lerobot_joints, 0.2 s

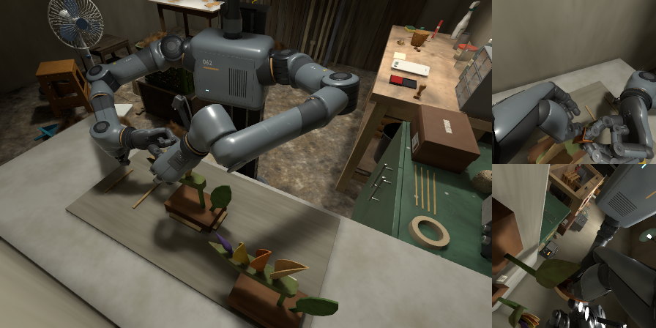R joints 44 64 -57 103 -11 52 -9, 516 -6 212, 49 87 -4, -87 49 3, 0, tips 16 40 123, 24 52 125, 6 53 124, -14 43 56. L joints 90 59 -83 82 -51 57 -154, 563 -5 228, -49 -47 -74, -86 39 32, 14, tips 17 -32 123, 25 -62 125, 6 -62 124, -13 -40 67. Torso joints 612. Base. Camera 935 305 691, -68 -18 -71, -29 96 4
{"right_j1.pos": 44.1, "right_j2.pos": 63.8, "right_j3.pos": -57.3, "right_j4.pos": 102.9, "right_j5.pos": -11.0, "right_j6.pos": 52.0, "right_j7.pos": -9.1, "right_grip.pos": 0, "right_thumb_x.pos": 16.2, "right_thumb_y.pos": 39.8, "right_thumb_z.pos": 122.8, "right_index_x.pos": 23.9, "right_index_y.pos": 51.5, "right_index_z.pos": 125.2, "right_middle_x.pos": 5.6, "right_middle_y.pos": 52.9, "right_middle_z.pos": 124.0, "right_ring_x.pos": -13.5, "right_ring_y.pos": 42.5, "right_ring_z.pos": 56.5, "left_j1.pos": 89.7, "left_j2.pos": 59.2, "left_j3.pos": -82.9, "left_j4.pos": 82.2, "left_j5.pos": -51.3, "left_j6.pos": 56.6, "left_j7.pos": -154.2, "left_grip.pos": 15, "left_thumb_x.pos": 17.2, "left_thumb_y.pos": -31.5, "left_thumb_z.pos": 123.1, "left_index_x.pos": 24.8, "left_index_y.pos": -61.7, "left_index_z.pos": 124.6, "left_middle_x.pos": 5.6, "left_middle_y.pos": -62.3, "left_middle_z.pos": 124.4, "left_ring_x.pos": -13.1, "left_ring_y.pos": -40.5, "left_ring_z.pos": 66.7, "t1.pos": 612.2, "forward.pos": 0.0, "left.pos": 0.0, "turn_left.pos": 0.0}

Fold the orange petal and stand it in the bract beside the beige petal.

{"right_j1.pos": 44.2, "right_j2.pos": 63.8, "right_j3.pos": -57.4, "right_j4.pos": 102.9, "right_j5.pos": -11.1, "right_j6.pos": 52.0, "right_j7.pos": -9.0, "right_grip.pos": 0, "right_thumb_x.pos": 17.2, "right_thumb_y.pos": 43.8, "right_thumb_z.pos": 121.8, "right_index_x.pos": 23.8, "right_index_y.pos": 48.5, "right_index_z.pos": 124.2, "right_middle_x.pos": 5.6, "right_middle_y.pos": 50.9, "right_middle_z.pos": 123.0, "right_ring_x.pos": -13.3, "right_ring_y.pos": 41.7, "right_ring_z.pos": 56.9, "left_j1.pos": 89.7, "left_j2.pos": 59.1, "left_j3.pos": -82.9, "left_j4.pos": 81.9, "left_j5.pos": -51.2, "left_j6.pos": 56.7, "left_j7.pos": -154.3, "left_grip.pos": 15, "left_thumb_x.pos": 17.2, "left_thumb_y.pos": -31.1, "left_thumb_z.pos": 123.2, "left_index_x.pos": 25.0, "left_index_y.pos": -61.4, "left_index_z.pos": 124.6, "left_middle_x.pos": 5.6, "left_middle_y.pos": -62.3, "left_middle_z.pos": 124.3, "left_ring_x.pos": -13.3, "left_ring_y.pos": -40.5, "left_ring_z.pos": 66.8, "t1.pos": 612.1, "forward.pos": 0.0, "left.pos": 0.0, "turn_left.pos": 0.0}
